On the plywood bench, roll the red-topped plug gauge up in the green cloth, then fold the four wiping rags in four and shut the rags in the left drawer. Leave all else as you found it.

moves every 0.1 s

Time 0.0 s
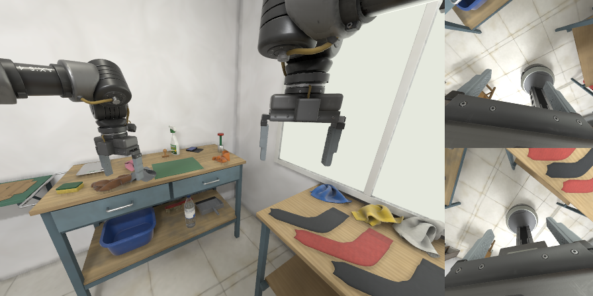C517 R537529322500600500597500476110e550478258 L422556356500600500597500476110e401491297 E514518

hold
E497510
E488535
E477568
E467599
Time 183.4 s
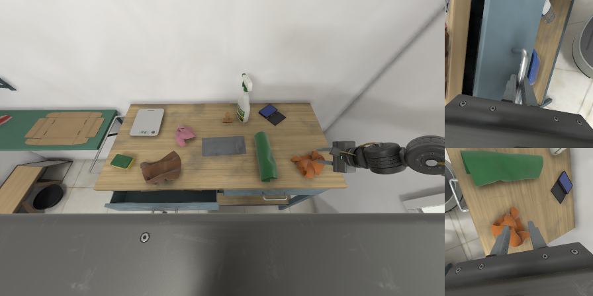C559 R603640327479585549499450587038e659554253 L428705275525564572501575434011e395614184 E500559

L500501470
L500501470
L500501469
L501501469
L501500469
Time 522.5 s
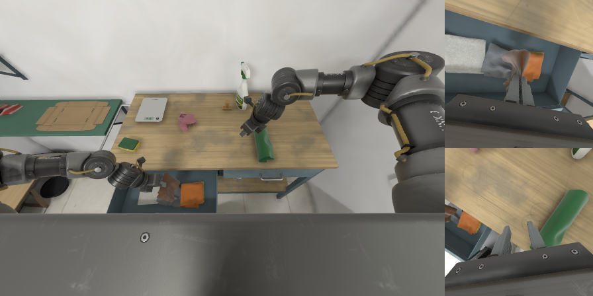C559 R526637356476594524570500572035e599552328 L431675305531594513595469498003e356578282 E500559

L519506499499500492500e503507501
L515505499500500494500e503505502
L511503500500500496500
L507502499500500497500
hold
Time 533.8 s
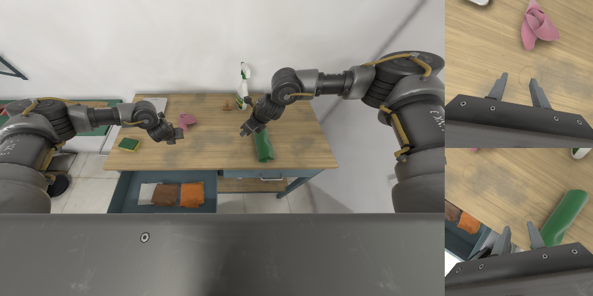C559 R526637356476594524570500571035e599552328 L441660366497588547599496513046e385572316 E500559

L513511537504488503500e541509520
L512514535504488503500
L509514531503488503500e537516511
L506514525503489503500e531521505
L503511517502492502500e522519501
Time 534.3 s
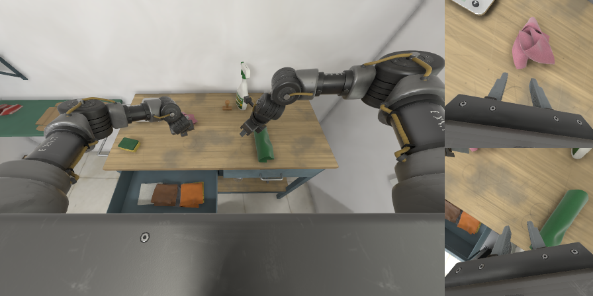C559 R526637356476594524570500571035e599552328 L446666382483585550595499532046e404579323 E500559

L501508510502495502500e513513499
L499503505501497501500e506507499
L500502501
hold
hold
hold
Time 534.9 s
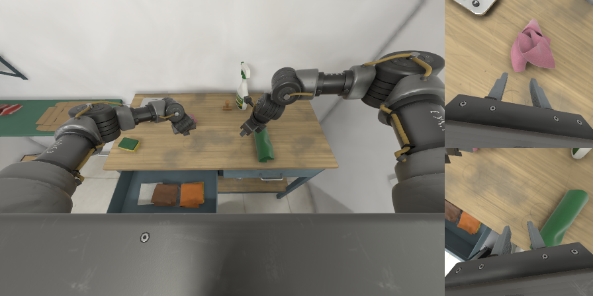C559 R526637356476594524570500572035e599552328 L446667384481584550593500536046e408583323 E500559

L499500502499502500500
L498501504498504499500
L497502507496508499500
L496504510494511498491
L495506514492514498500
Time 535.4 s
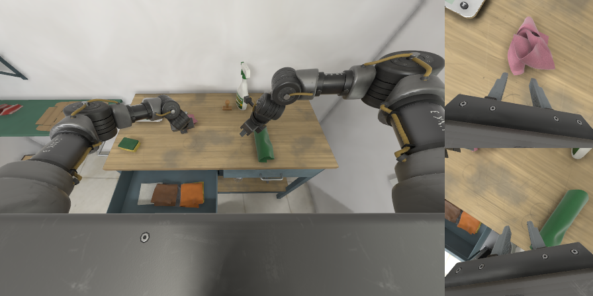C559 R526637356476594524570500572035e599552328 L445669387488588547597501524046e406581323 E500559

L494508515491515498500
L495509514493512498500
L497510511496507499500
L499511508
L500511506
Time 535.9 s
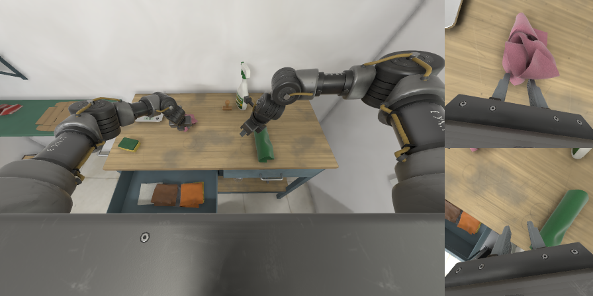C559 R526637356476594524570500571035e599552328 L443674393495592540599501510037e409581324 E500559

L500510503
L500509502
L499507501
L499504500
L500502500
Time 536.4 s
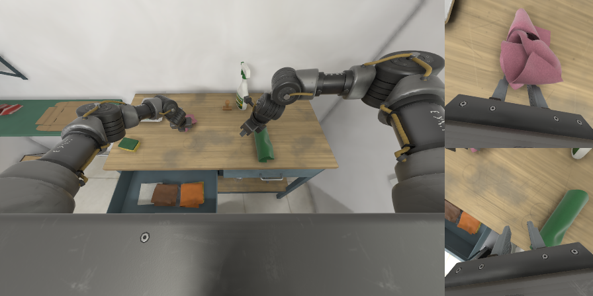C559 R526637356476594524570500572035e599552328 L443677394496591540599500510037e412583324 E500559

hold
hold
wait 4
L500501499
L500502499
L500502500
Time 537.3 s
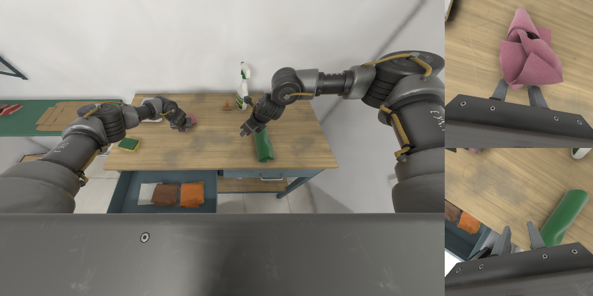C559 R526637356476594524570500572035e599552328 L443678394495591540599500510037e412584323 E500559

L500502500
L500502500
L500503500500500500494
hold
hold
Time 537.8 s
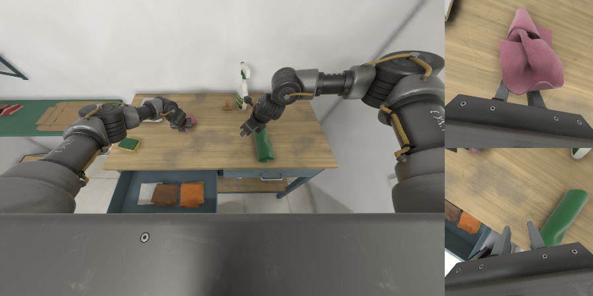C559 R526637356476594524570500572035e599552328 L443678394495591540599501511031e412584324 E500559

hold
L501502499500500499494
hold
hold
hold
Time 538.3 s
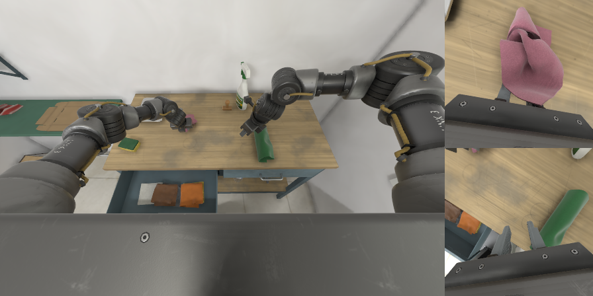C559 R526637356476594524570500572035e599552328 L443678394496591541599500511025e412584323 E500559

L500503500499500500494
hold
L501502500500500500497
hold
L501502499500501499496
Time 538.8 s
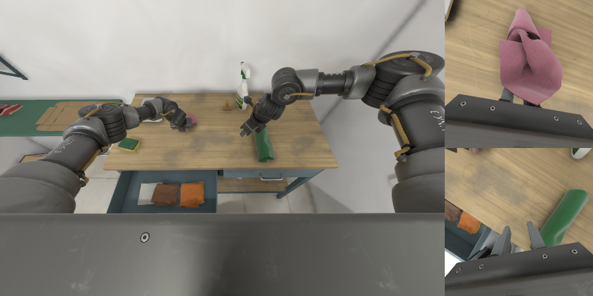C559 R526637356476594524570500572035e599552328 L443678394495591541599501511013e412584324 E500559

L500503499
hold
L500502499499500500500
L500502499499500500493
L500503500500500500493
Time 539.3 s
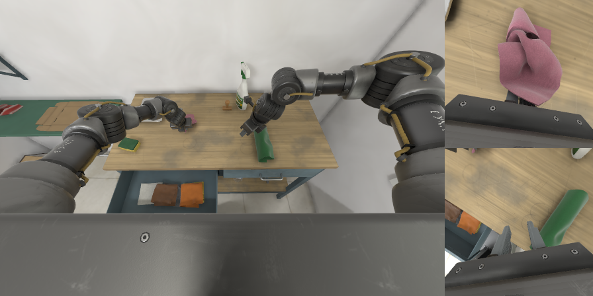C559 R526637356476594524570500572035e599552328 L443678394496591540599500510004e412584323 E500559

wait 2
L500502500
hold
L500503500
hold
L500502499
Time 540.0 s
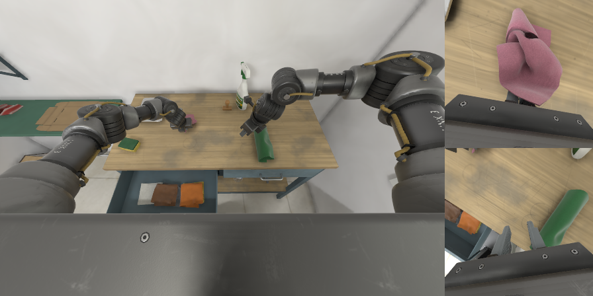C559 R526637356476594524570500572035e599552328 L443678394496591541599500510004e412584324 E500559

hold
hold
hold
L500503500
hold
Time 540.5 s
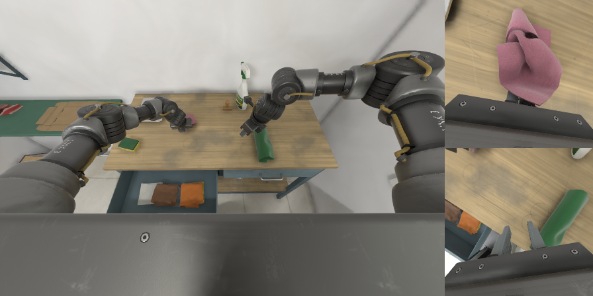C559 R526637356476594524570500572035e599552328 L443678394496591541600500510004e412584323 E500559

L500502500
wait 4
L500503500
hold
hold
L500502500
hold
hold
hold
L500503500
hold
L500502500
hold
hold
hold
L500503500
hold
L500502499
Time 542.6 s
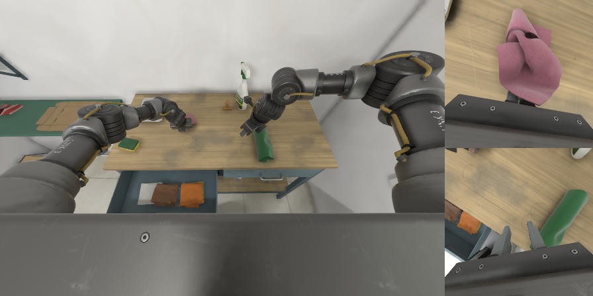C559 R526637356476594524570500572035e599552328 L443678394496591541600500510004e412584324 E500559

hold
hold
L500503500
hold
L500502500
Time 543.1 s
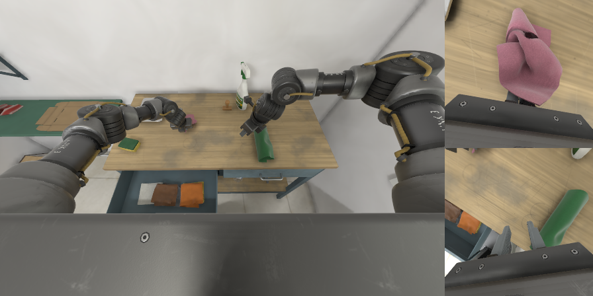C559 R526637356476594524570500572035e599552328 L443678394496591541600500510004e412584324 E500559

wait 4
L500503500
hold
hold
L500502500
hold
hold
L500503500
hold
L500502500
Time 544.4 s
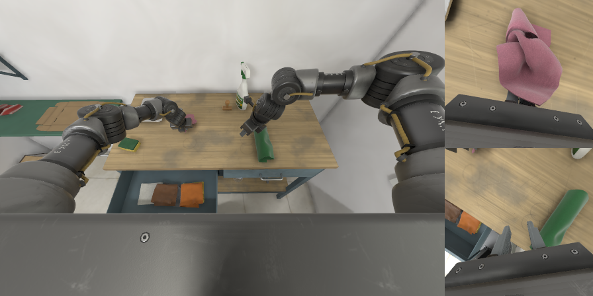C559 R526637356476594524570500572035e599552328 L443678394496591541600500510004e412584323 E500559

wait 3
L500501500
hold
L500500500
L500499500
L500498500
hold
hold
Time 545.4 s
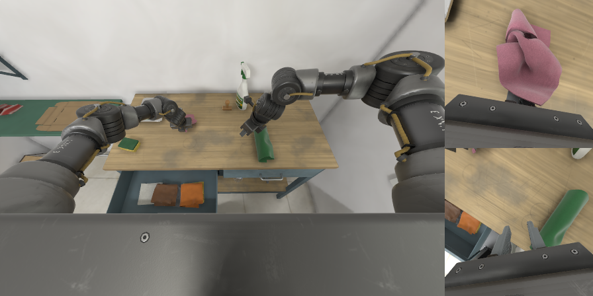C559 R526637356476594524570500572035e599552328 L443678394496591540600500510003e411584323 E500559

hold
hold
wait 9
L500500500500500500509
L500501500500500500495
hold
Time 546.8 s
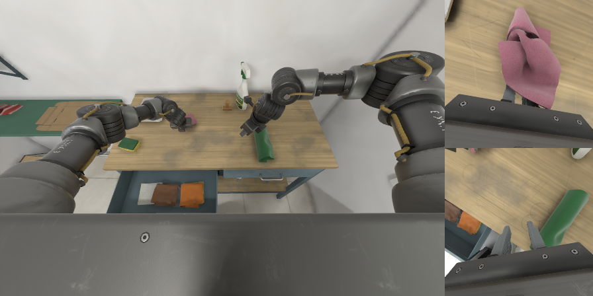C559 R526637356476594524570500572035e599552328 L443678394496591540600500510013e412584323 E500559

hold
hold
hold
hold
hold
L500501499
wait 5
L500500500
L500498500
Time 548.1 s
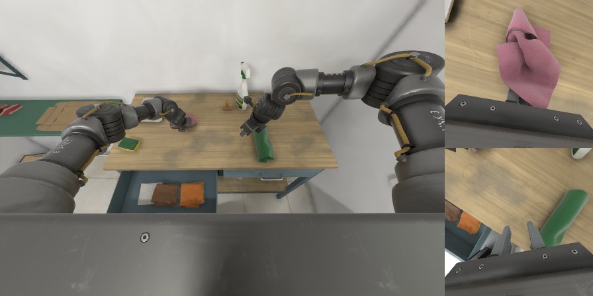C559 R526637356476594524570500572035e599552328 L443677394496591541599500510003e411584323 E500559

L500496500
L500494500
L500492500
L500490500
R499500499502500502500 L501484499498499500500
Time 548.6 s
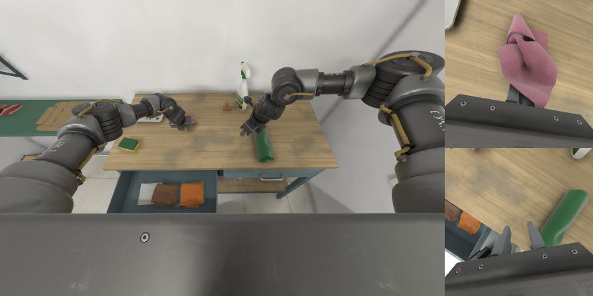C559 R526637356476594524570500572035e599552328 L443674394496591541599500510003e410582323 E500559

R498501498504499505500 L502477498497499500500
R497502496507499507500 L503470497496498500500
R497501495509499509500 L504468495495498499500
R496501495510498510500 L505466495494498499500e502477508
R496501495509498510500 L505467495494498500500
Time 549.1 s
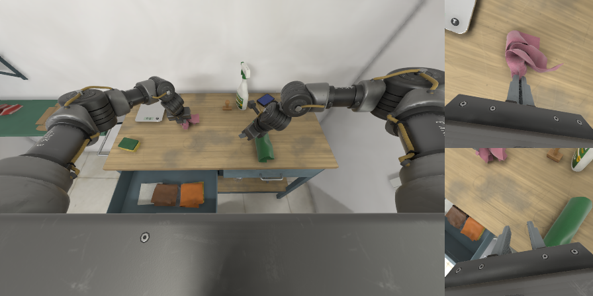C559 R524638354463586535568500573035e608558324 L445659392496594533599500513003e408574326 E500559

R495502495509498510500 L505466495494498500500
R495503496509499510496 L506467493494499500500
R495504496509499510500 L508466492495500499500
R495505496509498510500 L510465491496501499500
R495506496508498510500 L510465489496502500500e502472505
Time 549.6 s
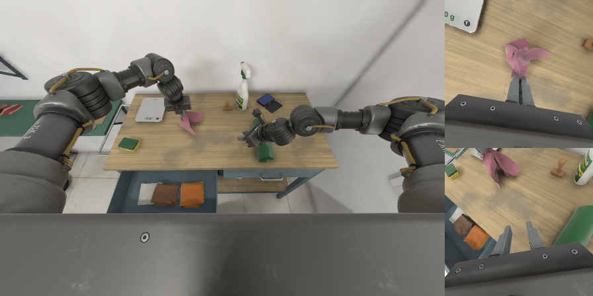C559 R521640352448572546566500575031e618570315 L449641388497597526599500514003e409564329 E500559

R495506496508498510500 L512466489496503500500e503465505
R495507496508498510500 L513466488496503500500e504461504
R495508496508498509493 L513467487496502500500e506462504
R494507496509498510500 L513467486496502500500e506462502
R493507495509498510500 L512468486496503499500e508461501
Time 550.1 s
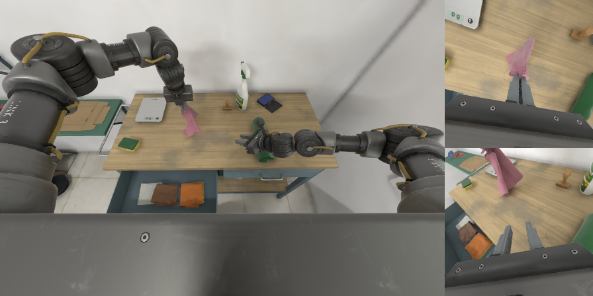C559 R519643350436556553564500577024e624584305 L455625382498598520600500509003e411546331 E500559

R493507494509499510500 L512469487495503499500e508461499
R492507493509499511500 L512470487495503500500e511462498
R491506492509499511500 L513470487496502500500e513462497
R491505492509499511500 L512470487496502500500e512462495
R490505491508499510500 L512472487496503500500e510467494
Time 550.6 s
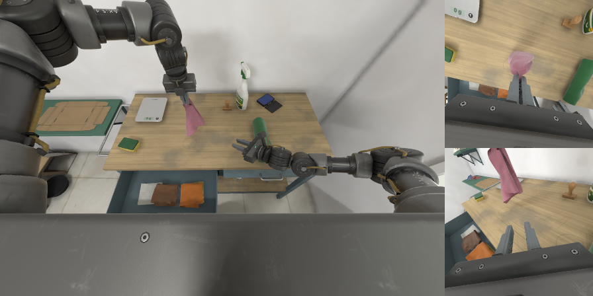C559 R515646347428538558562500578024e624597295 L461611376499599514600500506003e416526329 E500559

R491505492507499509500 L511476488496503500500e509476495
R492504493506499508500 L509481490496502500500e508485497
R493503494505499507500 L507484493e506489498
R495502496504499505500 L505489495498501500500e503492498
R496502497503500503500 L504493497
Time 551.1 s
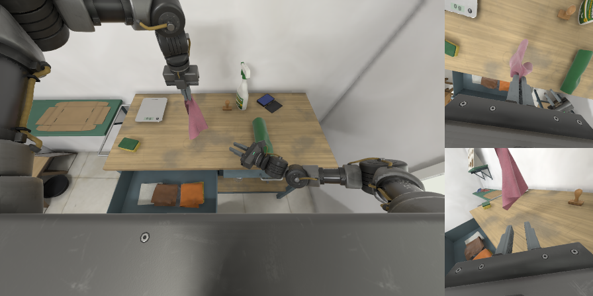C559 R511648344422522559561500579024e620606290 L465602371499600508600500502003e420518328 E500559

L502497498
hold
hold
hold
hold
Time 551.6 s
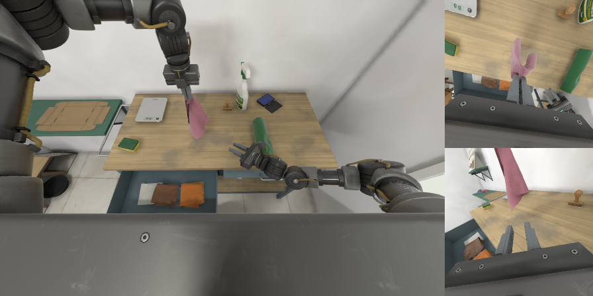C559 R511649344423521560561499579024e620607290 L466601371499600508600500502003e420518328 E500559

hold
hold
hold
hold
hold
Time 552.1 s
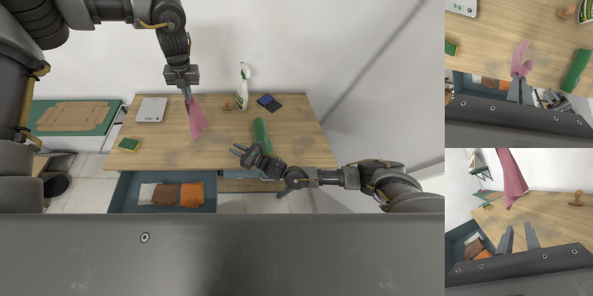C559 R511649344423521560561500579024e620607290 L465601371499600508600500502003e420518328 E500559

hold
hold
hold
hold
hold
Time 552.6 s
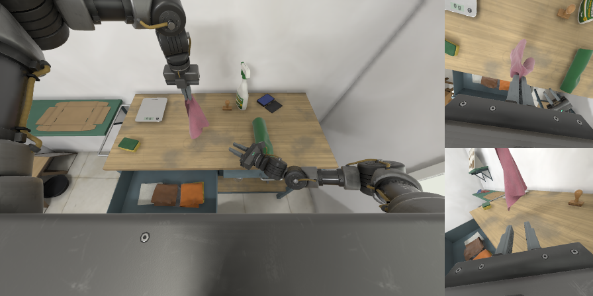C559 R511649344423521560561499579024e620607290 L465601371499600508600500502003e420518328 E500559

hold
hold
hold
hold
hold
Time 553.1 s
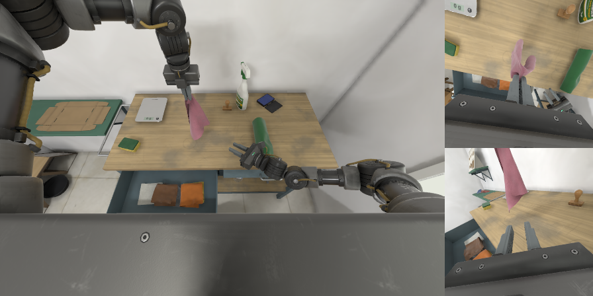C559 R511649344423521560561499579024e620607290 L465601371499600508600500502003e420518328 E500559

hold
hold
hold
hold
hold
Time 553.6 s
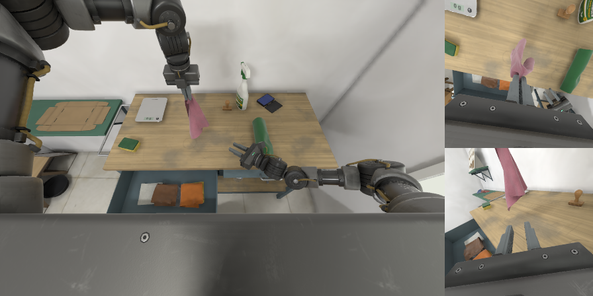C559 R511649344423521560561500579024e620607290 L465601371499600508600500502003e420518328 E500559

hold
hold
hold
hold
hold
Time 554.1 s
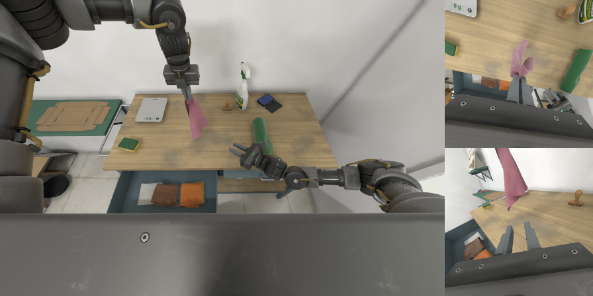C559 R511649344423521560561500579024e620607290 L465601371499600508600500502003e420518328 E500559

hold
hold
hold
hold
hold
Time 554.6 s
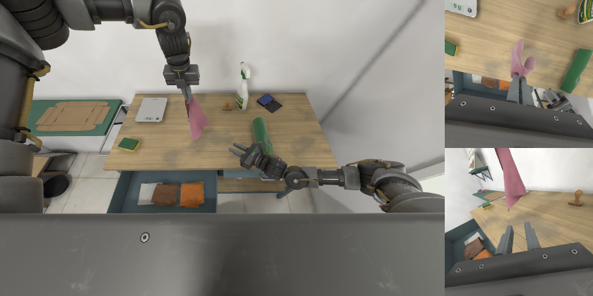C559 R511649344423521560561499579024e620607290 L465601371499600508600500502003e420518328 E500559

hold
hold
L500500502500501500500
L500500505
L500500509
L500500514500501500500
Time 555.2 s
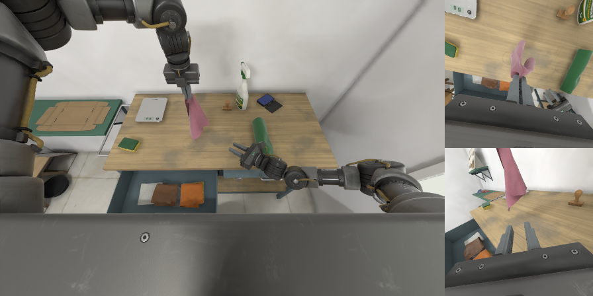C559 R511649344423521560561499579024e620607290 L465601373499600508600500501003e422518328 E500559

L501501519
L501501523501502500500
L502502526
L502503529501502500500
L503506530501502500500
